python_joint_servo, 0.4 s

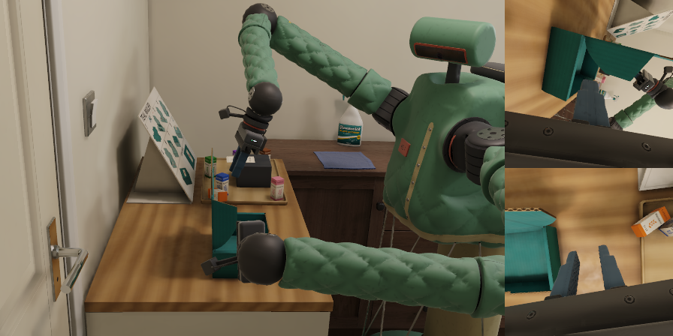R joints 124 26 -115 118 -88 71 -88, 689 3 152, 34 -5 -94, -9 -100 2, 27. L joints 76 68 -75 93 151 -73 9, 765 375 124, -8 -93 -37, -3 -37 93, 0. Torso joints 541. Camera 1033 1337 647, -27 -90 -33, -96 27 4
right.servo_j([2.162, 0.461, -1.999, 2.051, -1.532, 1.235, -1.527])
right.gripper.move(0.027)
left.servo_j([1.332, 1.190, -1.315, 1.616, 2.643, -1.277, 0.157])
left.gripper.move(0.000)
torso.move(0.541)

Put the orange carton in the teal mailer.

right.servo_j([2.171, 0.461, -2.031, 2.062, -1.546, 1.282, -1.261])
right.gripper.move(0.044)
